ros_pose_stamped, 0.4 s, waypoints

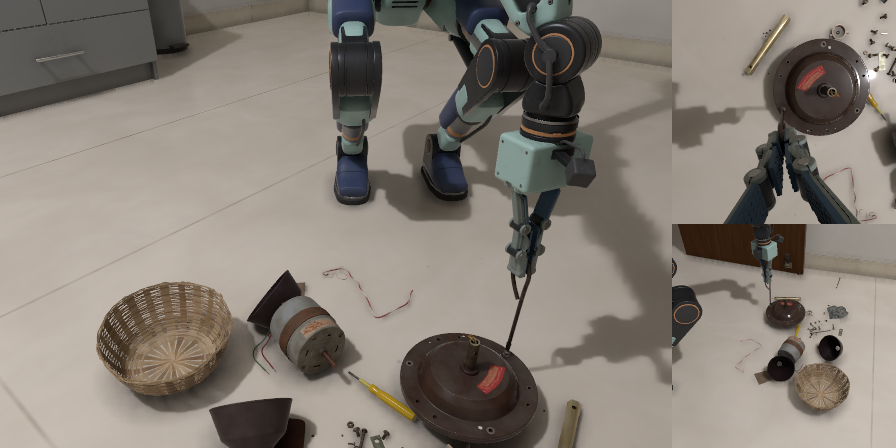R 578 44 216, 5 1 -100, 32 -95 1, 4. Camera 1139 -259 636, -85 7 -53, 8 100 0
pose: {position: {x: 0.5781, y: 0.0441, z: 0.2158}, orientation: {x: -0.986, y: -0.162, z: -0.024, w: 0.000}}
gripper: {position: 0.0041}

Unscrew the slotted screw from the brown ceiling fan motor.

pose: {position: {x: 0.5784, y: 0.0527, z: 0.2218}, orientation: {x: -0.971, y: 0.239, z: -0.027, w: -0.009}}
gripper: {position: 0.0000}
